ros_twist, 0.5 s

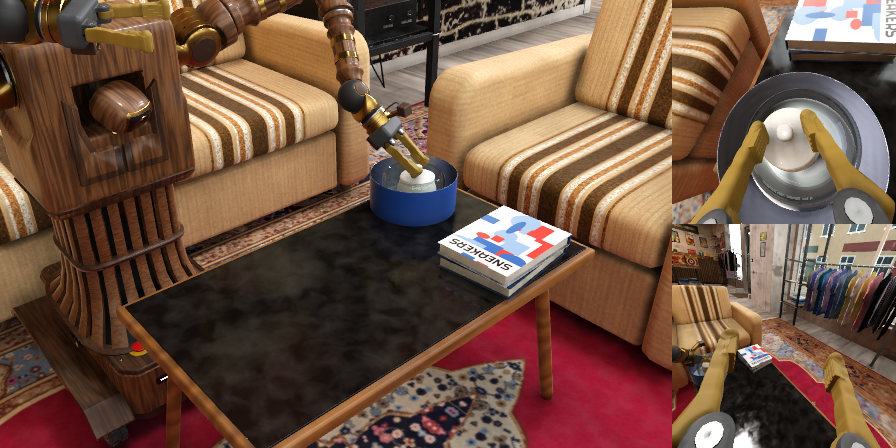R 455 -38 948, 64 76 -7, 75 -65 -14, 100. L 429 549 528, 64 34 -69, 47 -88 0, 40. Camera 1381 -459 1189, -67 54 -51, 64 77 -2

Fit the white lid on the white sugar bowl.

right_twist: {linear: {x: 0.000, y: 0.000, z: 0.000}, angular: {x: 0.00, y: 0.00, z: 0.00}}
right_gripper: {position: 0.100}
left_twist: {linear: {x: -0.050, y: -0.028, z: 0.123}, angular: {x: 0.01, y: -0.02, z: -0.02}}
left_gripper: {position: 0.054}
